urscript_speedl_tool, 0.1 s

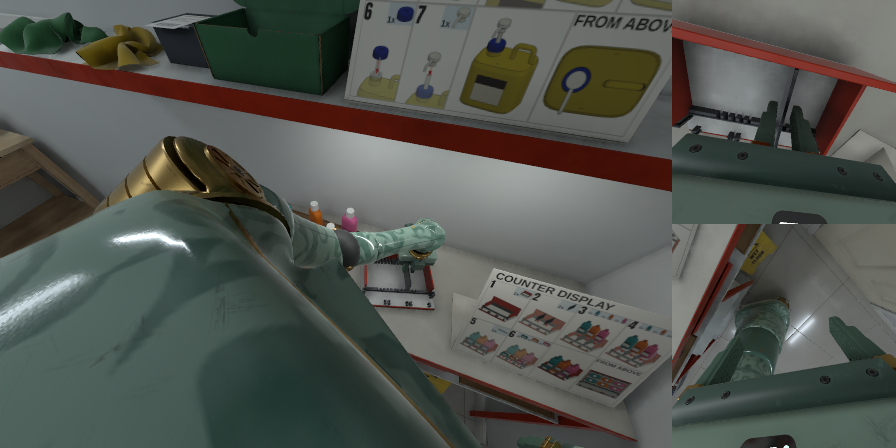R 398 604 -113, 0 100 0, 55 0 -84, 110. L 254 712 365, 0 100 0, 100 0 -6, 18. Base. Head 57 51. Camera 791, 0 78 62, 100 0 0

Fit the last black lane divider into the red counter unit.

speedl(in_tool([0.000, 0.000, 0.000, 0.00, 0.00, 0.00]), a=5) # right
rq_move(0) # right
speedl(in_tool([0.002, -0.043, -0.084, -0.01, 0.01, 0.34]), a=5) # left
rq_move(213) # left
set_base([0.000, 0.000, 0.00])
set_head([0.00, 0.00])
